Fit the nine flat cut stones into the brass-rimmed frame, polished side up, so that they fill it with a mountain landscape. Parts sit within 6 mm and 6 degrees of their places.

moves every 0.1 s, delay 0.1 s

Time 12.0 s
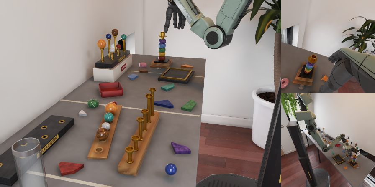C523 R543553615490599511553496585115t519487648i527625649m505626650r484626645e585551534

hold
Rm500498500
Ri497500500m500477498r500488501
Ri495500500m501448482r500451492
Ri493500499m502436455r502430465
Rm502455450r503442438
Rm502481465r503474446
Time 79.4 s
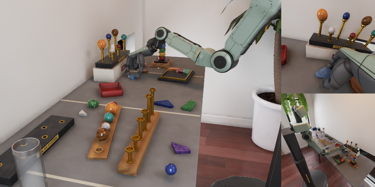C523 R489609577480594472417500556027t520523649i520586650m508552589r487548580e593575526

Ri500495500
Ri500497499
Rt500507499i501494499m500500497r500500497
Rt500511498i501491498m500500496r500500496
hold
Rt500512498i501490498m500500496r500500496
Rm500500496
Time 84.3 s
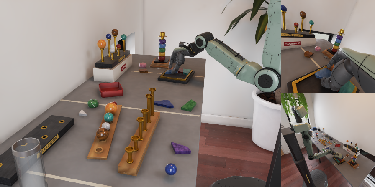C523 R543604588463592511480481596025t521526648i520586650m508554576r487551568e631586494

Rt499494501
hold
R500501502t499494501
R500501505t499494500
R499501506
hold
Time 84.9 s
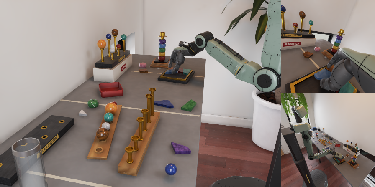C523 R543604589462592511480481596033t521519649i520588650m508554576r487551568e630586495

Rt498500500
R501501499t498502500
R501496498t498503500
R500490499t497503500
R500489500t499503500i500501500m500499504r500499504
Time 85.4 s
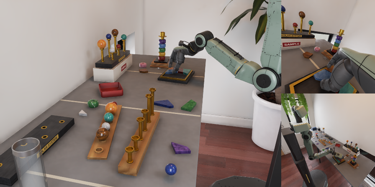C523 R543602589463592511480481596032t519519649i520588650m508554576r487551568e630586495

R500494500t500503500m500498508r500498507
Rt501502500i500501500m500498509r500497508
Rm500500507r500499506
Rm500501505r500500505
Rm500501504r500500503
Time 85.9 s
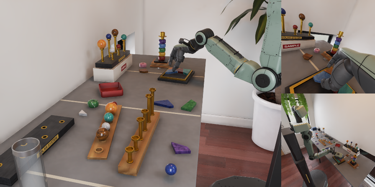C523 R543600589463592511480481596029t519522649i520589650m508552586r487548577e629586496

hold
Rr500500501
hold
R493501499496500500500
R481503496489500498500
R476504496487500497500
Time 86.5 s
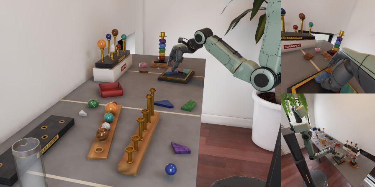C523 R541600589463593506480485597029t519523649i520589650m508553589r487549580e628586497

R481503497489500497500
R489505498493500498500
R496508498
R500509499
R501507500
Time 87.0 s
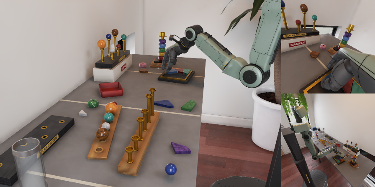C523 R534604586466594494480500598029t519523649i520589650m508553589r487549580e619585506

R501504502
R501501505
R501500505
R501500503t499501500
R500500500
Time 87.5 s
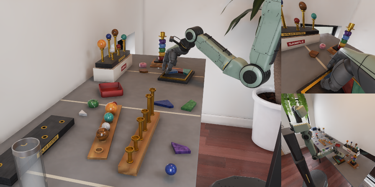C523 R534605588466594494480500598030t520522649i520589650m508553589r487549580e620585506

R499499498t499502500
R499496498
R500492499
R500488500
R500486500
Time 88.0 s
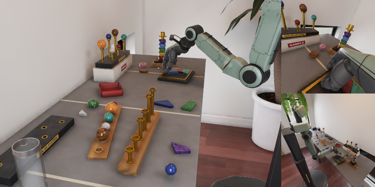C523 R534603587466594494480499598028t519524649i520589650m508553589r487549580e619585506

R500488500t500499500
hold
R500499500
hold
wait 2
R497490496500498500500t500504500i500496500
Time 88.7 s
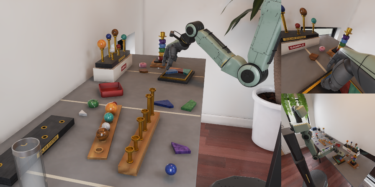C523 R534599588466594494480499598029t519523649i520589650m508553589r487549580e618585507

R492481491500495499500t500505500i500494500
R482484479501489497500t500505500i500494500
R473492467501484495500t500505500i500495500
R466496460502480494500t500504500
R463498456503477494500i501495499r500500499
